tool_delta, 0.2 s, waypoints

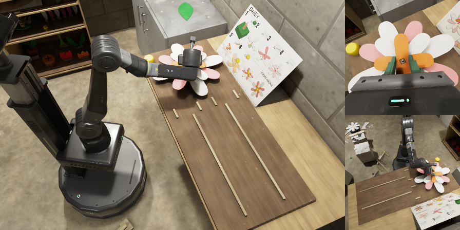R 87 963 976, 1 75 66, 100 0 -2, 34. Base. Camera 1873, 0 83 56, 100 -1 0

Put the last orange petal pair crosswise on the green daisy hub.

R498500503500500500514 B500500500
